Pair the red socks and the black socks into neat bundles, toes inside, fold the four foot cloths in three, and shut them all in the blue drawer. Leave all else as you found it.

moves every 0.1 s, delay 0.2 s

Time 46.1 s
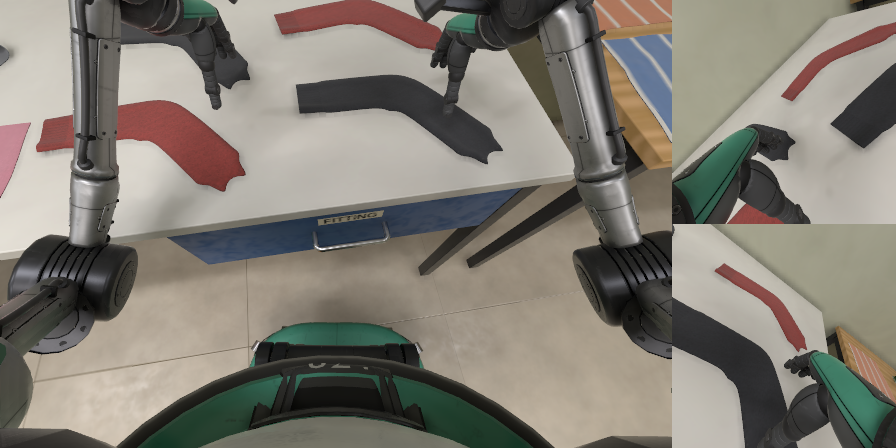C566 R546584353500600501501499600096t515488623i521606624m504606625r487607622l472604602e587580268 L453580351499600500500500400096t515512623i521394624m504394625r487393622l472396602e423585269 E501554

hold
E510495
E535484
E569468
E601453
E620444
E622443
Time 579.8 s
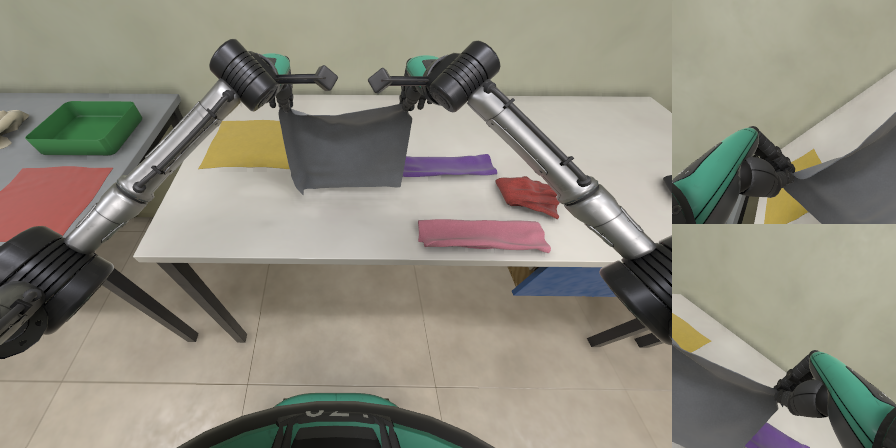C552 R537574384500591542499458591000t517547624i523554627m506547626r488546622l472549609e592570283 L475575383500591542501542409000t515459625i522450625m505453626r488453622l473451609e418573285 E500549

hold
hold
hold
hold
hold
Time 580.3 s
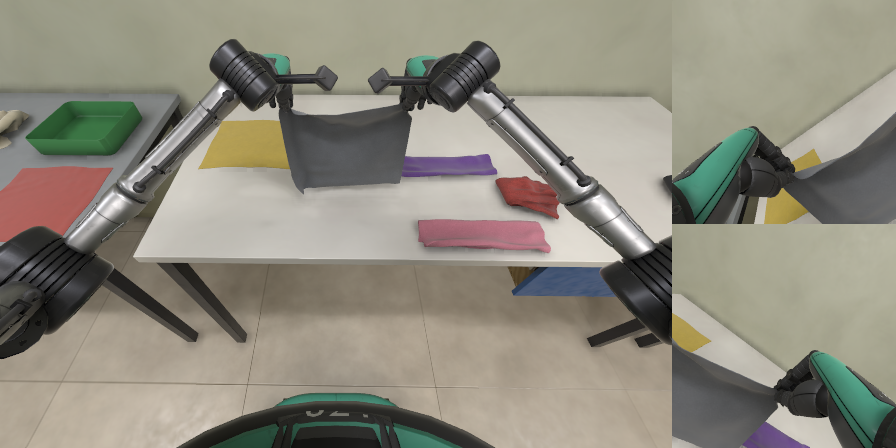C552 R537574384500591542499458591000t517547624i523554627m506547626r488546622l472549609e592570283 L475575383500591542501542409000t515459625i522450625m505453626r488453622l473451609e418573285 E500549

hold
hold
hold
hold
hold
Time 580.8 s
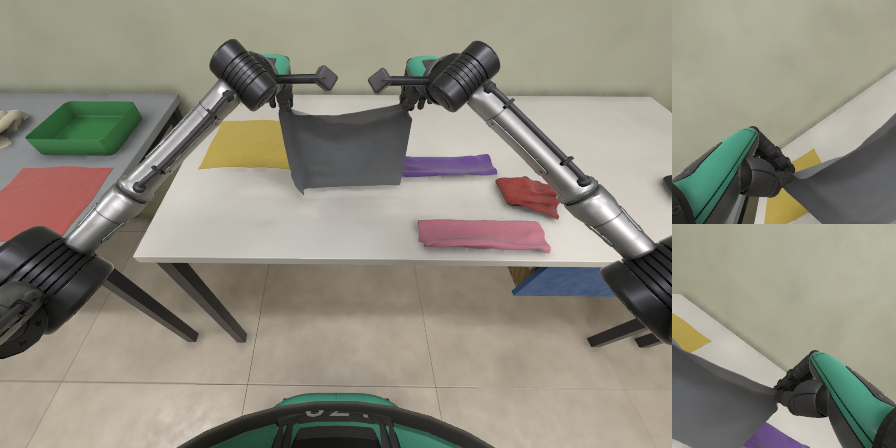C552 R537574384500591542499458591000t517547624i523554627m506547626r488546622l472549609e592570283 L475575383500591542501542409000t515459625i522450625m505453626r488453622l473451609e418573285 E500549

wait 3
R497499502 L496500502
R493499503 L491500504
R490500504 L488500505
R489500505 L488500504
R489499505 L488499504
R489499505 L488499505
R489499504 L488499505
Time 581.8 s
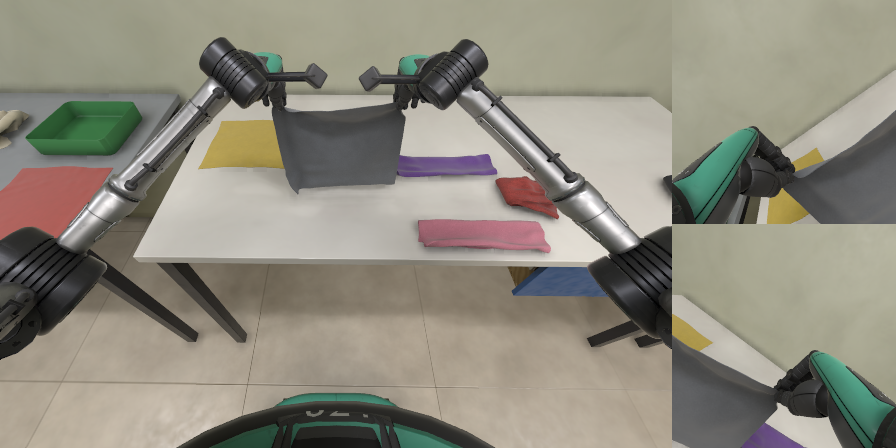C552 R532574387500591542499458591000t517547624i523554627m506547626r488546622l472549609e588570285 L470575385500591542501542409000t515459625i522450625m505453626r488453622l473451609e416572284 E500549

R489500504 L488499505
R489500504 L488500504
R490499504 L489500504
R491499504 L490500503
R493499503 L491499503
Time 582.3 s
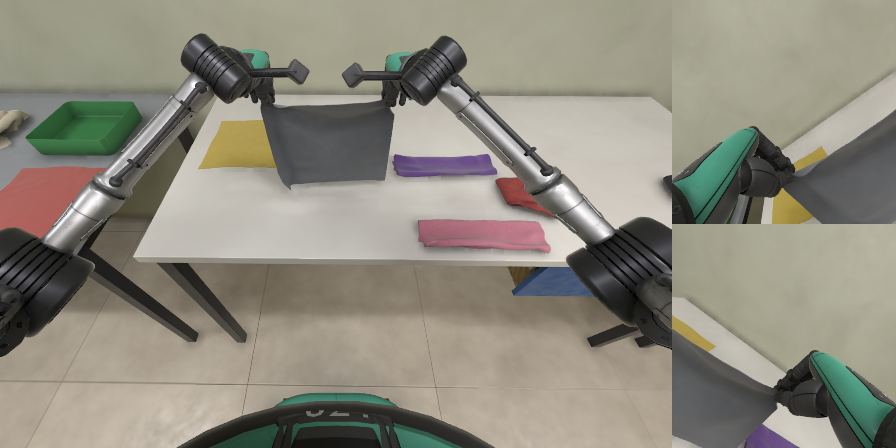C552 R527574389500591542499458591000t517547624i523554627m506547626r488546622l472549609e583570288 L464575388500591542501542409000t515459625i522450625m505453626r488453622l473451609e413571283 E500549

R494500502 L492500502
R495499502 L494500502
R496499501 L496500501
R498500501 L497499501
R501502499 L500501499
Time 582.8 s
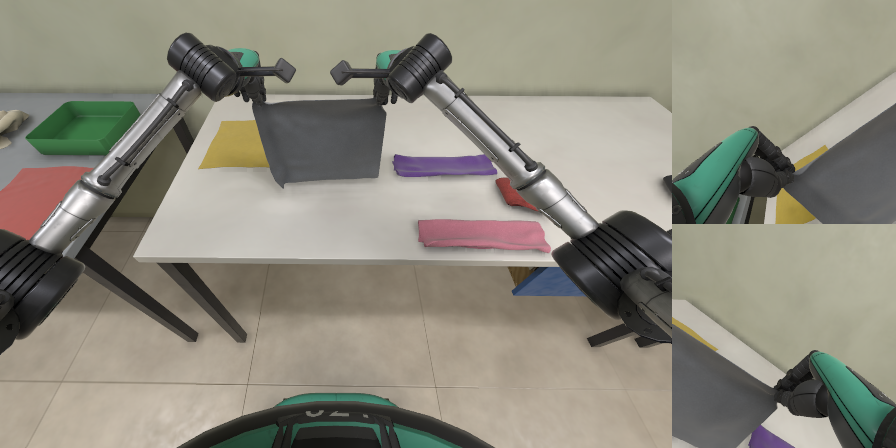C552 R523574390500591542499458591000t517547624i523554627m506547626r488546622l472549609e580569290 L460575389500591542501542409000t515459625i522450625m505453626r488453622l473451609e412571283 E500549

R503504498 L503504498
R507507496 L506508496
R509511494 L509510494
R511513493 L511512493
R511512493 L511512493
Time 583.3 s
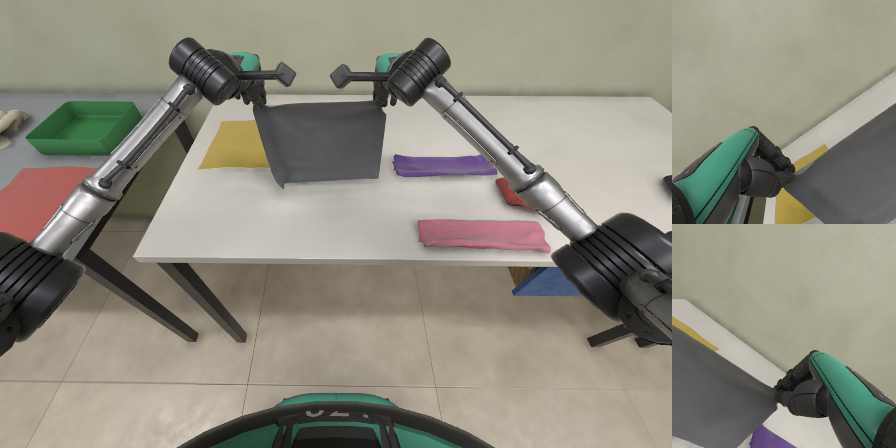C552 R525576389500591542499458591000t517547624i523554627m506547626r488546622l472549609e582571287 L461578388500591542501542409000t515459625i522450625m505453626r488453622l473451609e412572282 E500549

R511511492 L510511493e501503498
R511509492 L510510493
R511508493 L510509492
R511508493e513500492 L511508492
R511508492 L511507492
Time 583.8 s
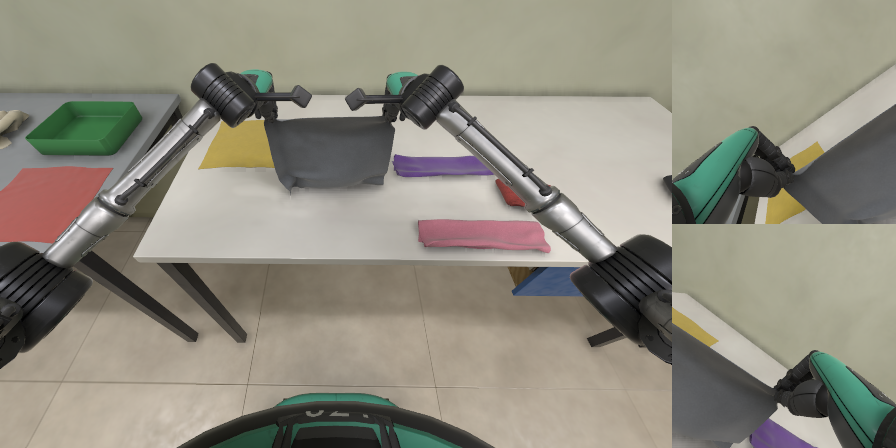C552 R530582386500590543499457590000t517547624i523554627m506547626r488546622l472549609e588574282 L466583385500591542501542409000t515459625i522450625m505453626r488453622l473451609e413575280 E500549

R510507491 L510507492
R508507491 L508508491
R507508491 L506508491
R504507491 L504507491
R503508491 L503507491
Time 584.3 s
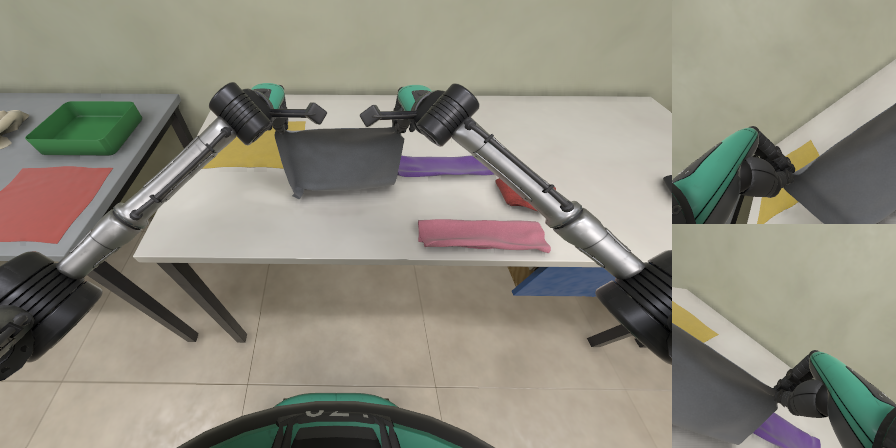C552 R535586382500591543499457590000t517547624i523554627m506547626r488546622l472549609e593575278 L471588380500591542501542409000t515459625i522450625m505453626r488453622l473451609e414578279 E500549

R502508491 L502508491
R502508491 L502508491
R502507491 L501508491
R502507490 L501508491
R501507490 L501508491
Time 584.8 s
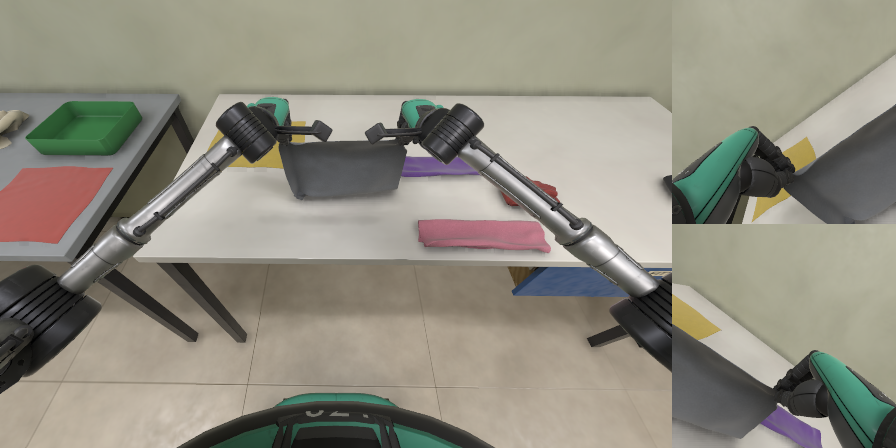C552 R537591377500591543499457591000t517547624i523554627m506547626r488546622l472549609e596577274 L473592376500591542501542409000t515459625i522450625m505453626r488453622l473451609e413580276 E500549

R501507491 L501507491
R501508491 L500507491
R501507491 L500507491
R501507491 L501506491
R501506492 L501506492
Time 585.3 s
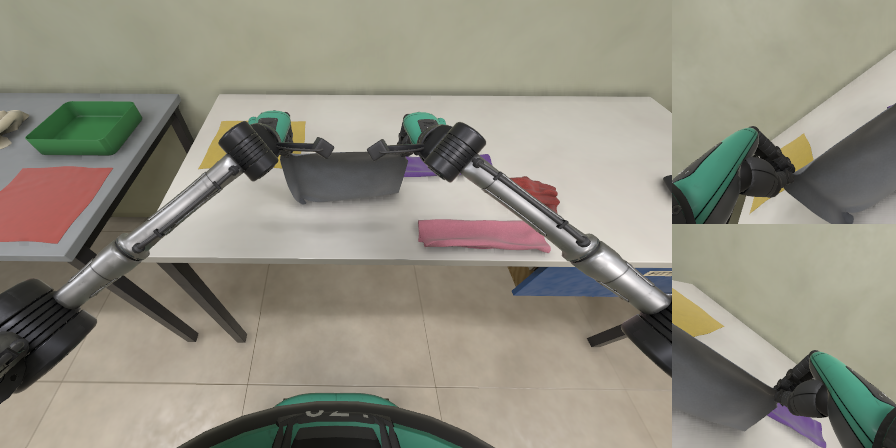C552 R537595372500591543499457590000t517547624i523554627m506547626r488546622l472549609e598578270 L473596371500591542501542409000t515459625i522450625m505453626r488453622l473451609e412583272 E500549

R501506492 L500506493
R501505493 L500506493
R500505494 L500505493
R500505494 L500505494
R500504494 L500504495
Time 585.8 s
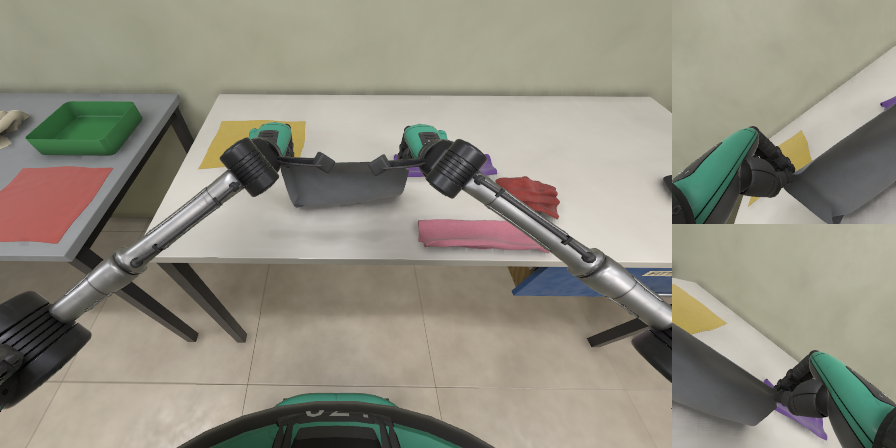C552 R538598368500590543499457590000t517547624i523554627m506547626r488546622l472549609e600579267 L474599367500591542501542409000t515459625i522450625m505453626r488453622l473451609e411584269 E500549

R500503495 L500503495
R500502497
hold
hold
hold
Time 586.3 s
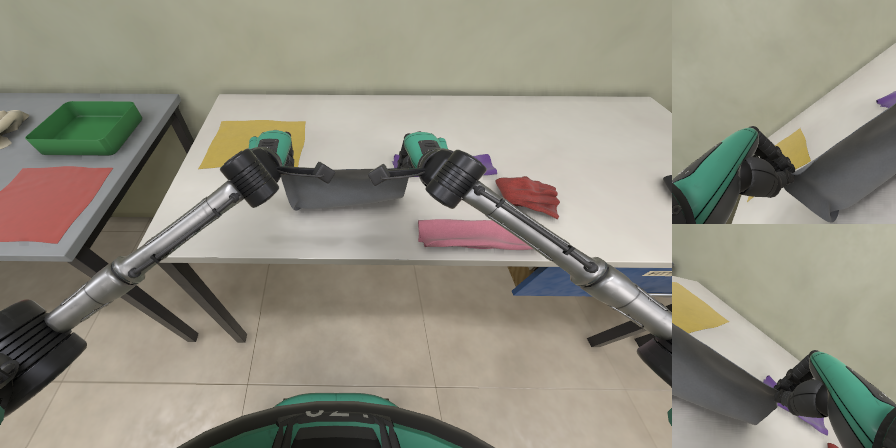C552 R538600366500591542499458591000t517547624i523554627m506547626r488546622l472549609e600580265 L474601365500591542501542409000t515459625i522450625m505453626r488453622l473451609e410585268 E500549

hold
L500500499
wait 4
R500496500 L499497500
R500493499 L499493500
R500491499 L500490500e498495504
R501491499 L500490499
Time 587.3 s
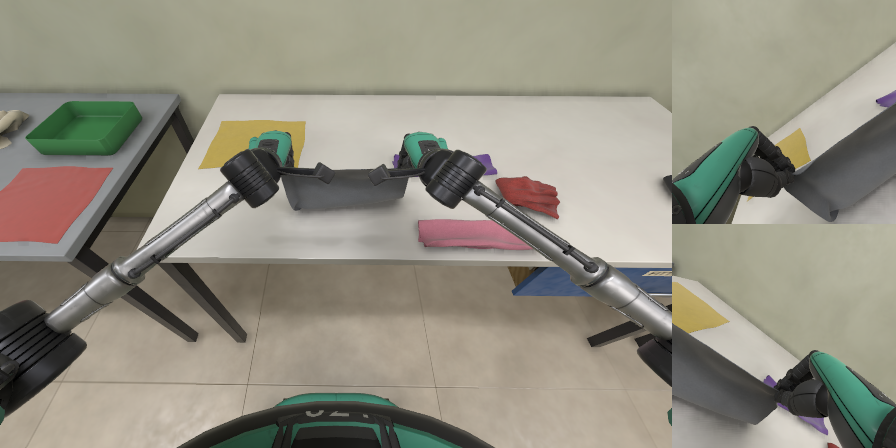C552 R538599366500591542499458591000t517547624i523554627m506547626r488546622l472549609e601579265 L474600364500591542501542409000t515459625i522450626m505453626r488453622l473451609e410585268 E500549

R501489499 L500489499
R500489499 L499489498
R500488499 L499489498
R500488498 L499489498
R500488497 L499488498
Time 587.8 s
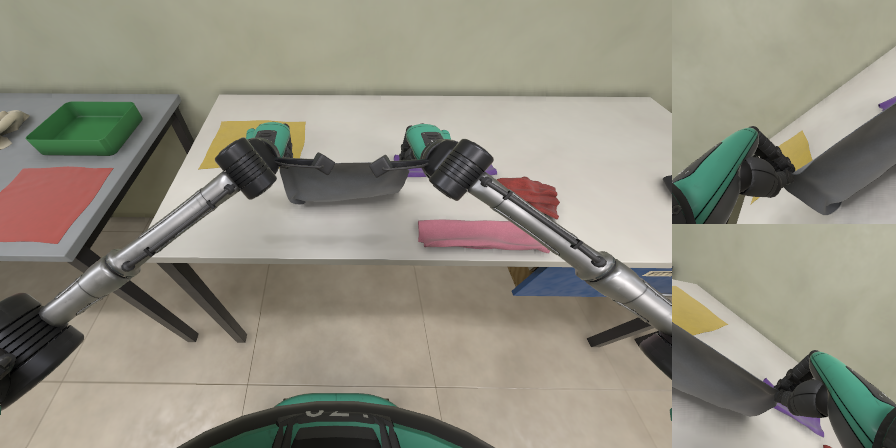C552 R537594365500591542499458591000t517547624i523554627m506547626r488546622l472549609e601578267 L474595364500591542501542409000t515459625i522450626m505453626r488453622l473451609e410583270 E500549

R500488497 L499487497
R500488496e504494503 L500487496
R500487496 L500487495
R500488495 L500488495
R500488495 L499488495
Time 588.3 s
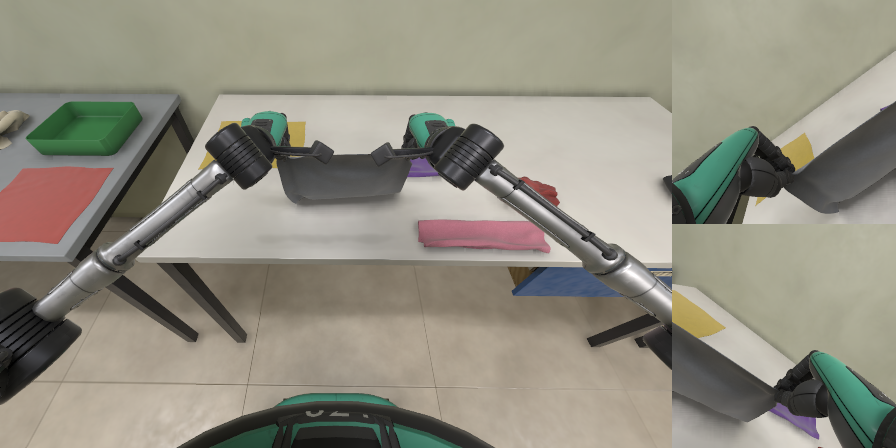C552 R537587363500590543499457590000t517547624i523554627m506547626r488546622l472549609e602576268 L474588362500591542501542409000t515459625i522450626m505453626r488453622l473451609e409582271 E500549

R500488494 L499488494
R501488494 L499489494
R501489493 L500490493
R501490493 L500490493
R500492493 L500491493
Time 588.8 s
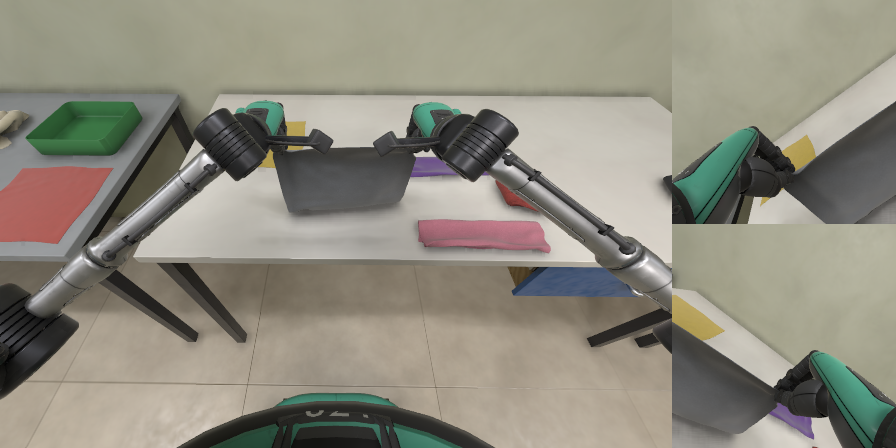C552 R537581361500591543499457591000t517547624i523554627m506547626r488546622l472549609e603574268 L473583360500591542501542409000t515459625i522450626m505453626r488453622l473451609e409581271 E500549

R500493492499500500500 L500492492
R500493489 L500493489498500500500e496496501
R500492487498500500500 L500493486
R500493484 L499493484498500501500
R501493481498500500500 L500494481498500501500
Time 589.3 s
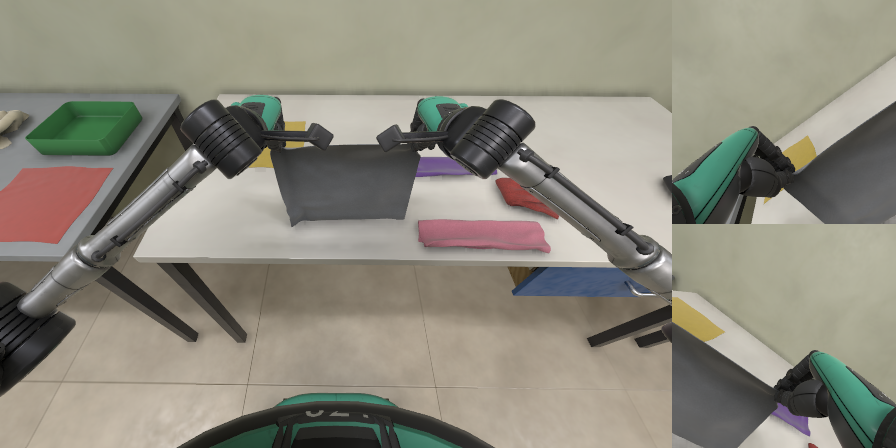C552 R537578356500591542499458591000t517547624i523554627m506547626r488546622l472549609e605573267 L474578355500591541501541409000t515459625i522450626m505453626r488453622l473451609e407579272 E500549

R501494479497500500500 L500494479497500500500
R500494478 L500494478
R500495479497500500500 L499495479498500500500
R500496481 L500496481497500500500
R500497484497500499500e505495498 L500497484
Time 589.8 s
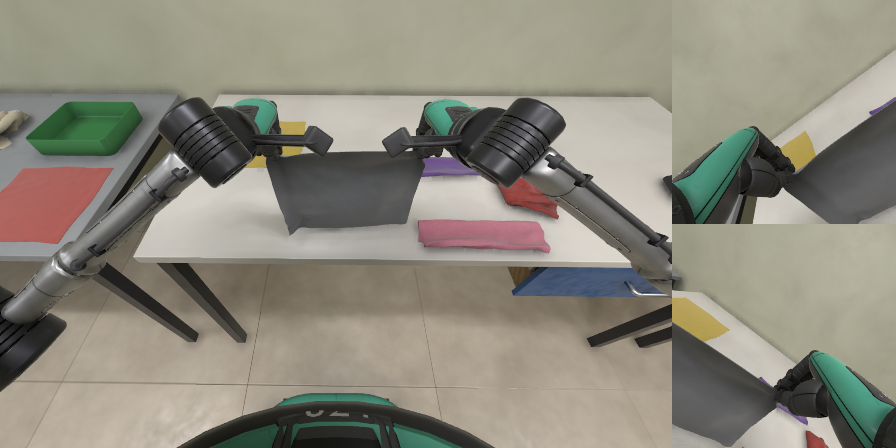C552 R538574345499592538499462592000t517547624i523554627m506547626r488546622l472549609e608572265 L474575344500592538501538408000t515459625i522450626m505453626r488453622l473451609e406580270 E500549

R501498488e504495499 L500498488497500500500
R501499494498500500500 L500500494
R500503498 L500503499
R500509503499500500500 L500509504
R500516506 L499516507
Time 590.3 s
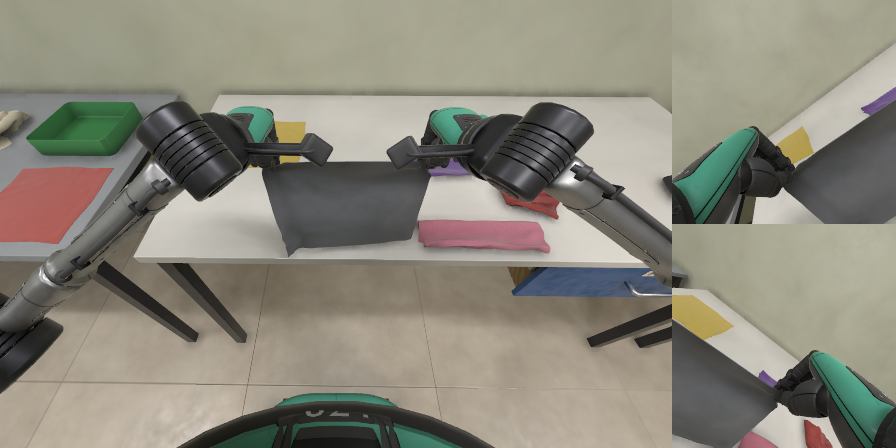C552 R538574339499594535499465594000t517547624i523554627m506547626r488546622l472549609e609571264 L474575338500594535501535406000t515459625i522450626m505453626r488453622l473451609e406580269 E500549

R499520508 L499520508
R500520509 L499520508
R500517509499500500500 L499518509499500500500
R500516509 L500516509
R501515509499500500500 L500515510498500500500e500500501
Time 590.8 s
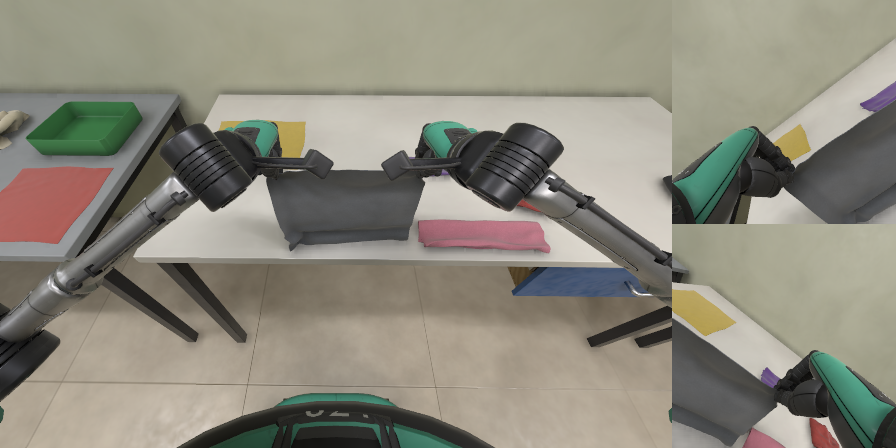C552 R538583343500594534499466594000t517547624i523554627m506547626r488546622l472549609e608573262 L474584342500594534501534406000t515459625i522450626m505453626r488453622l473451609e405582266 E500549

R501515509499500500500 L500515510e500499502
R500514510498500500500 L500514510499500500500
R500514510 L499514509499500500500
R500514510499500500500 L500514509498500500500
R500514509499500500500 L500514510
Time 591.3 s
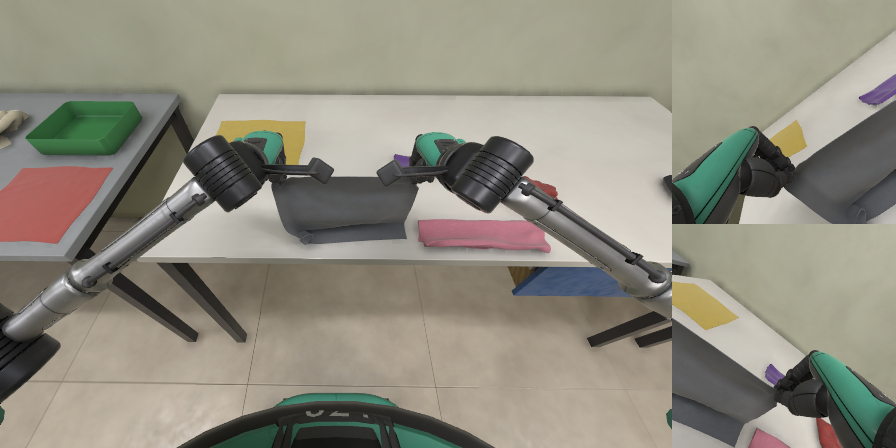C552 R537590348499595531499469595000t517547624i523554627m506547626r488546622l472549609e606576262 L474591347500595532501532405000t515459625i522450626m505453626r488453622l473451609e405582266 E500549

R500513510498500500500 L500514511499500500500
R500513510 L500514510498500500500
R500513511499500500500 L500513510
R500513511499500500500 L500512511499500500500
R500513511498500500500 L499513511499500500500
